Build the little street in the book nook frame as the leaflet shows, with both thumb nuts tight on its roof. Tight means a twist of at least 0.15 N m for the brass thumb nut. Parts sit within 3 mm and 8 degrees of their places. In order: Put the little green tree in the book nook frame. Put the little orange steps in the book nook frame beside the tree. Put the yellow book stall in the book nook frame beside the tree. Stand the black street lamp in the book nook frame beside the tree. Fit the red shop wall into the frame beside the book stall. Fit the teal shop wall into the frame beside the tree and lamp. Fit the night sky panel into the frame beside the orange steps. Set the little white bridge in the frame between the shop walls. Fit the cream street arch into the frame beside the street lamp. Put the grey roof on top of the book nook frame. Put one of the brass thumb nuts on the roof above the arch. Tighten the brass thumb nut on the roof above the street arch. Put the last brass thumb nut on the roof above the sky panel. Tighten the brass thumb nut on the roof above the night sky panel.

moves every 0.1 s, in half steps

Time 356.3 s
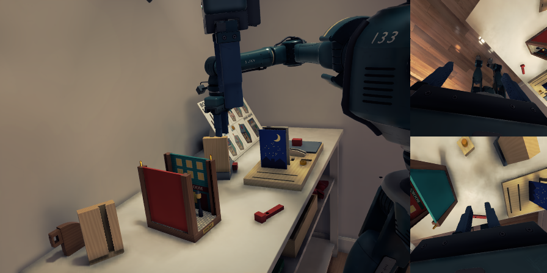C516 R511575517498600501555501583028e583518550 L513518364500600500498500600110e561475308

R600516588500494498500
R600516588500494500500
R600516588500494500500e624498491 Le498500500
R600516588500494498500e616502483
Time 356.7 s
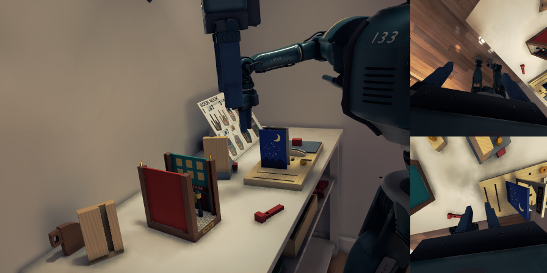C516 R536579538498600501551500586028e610517551 L513518364500600500498500600110e561475308

R596516584500494498500
R588516578500494500500
R571512564502496500500
R549508545
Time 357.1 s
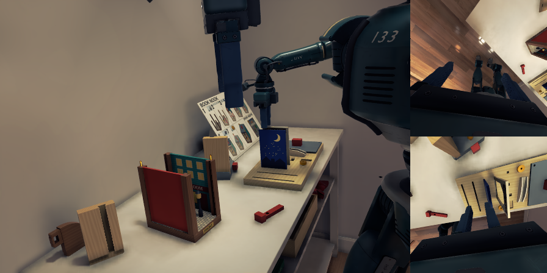C516 R554582554498600501548500588028e629516545 L513518364500600500498500600110e561475308

R529506527500498498500
R516504514
R506500506
R502500502
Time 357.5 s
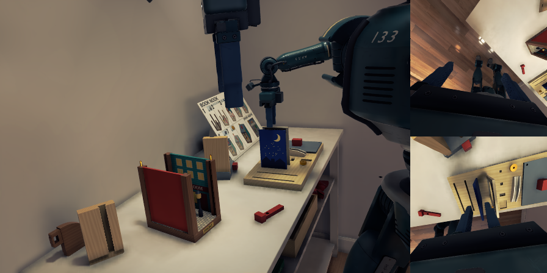C516 R559582558499600500547500588028e632515544 L513518364500600500498500600110e561475308

Re502510500
hold
hold
hold
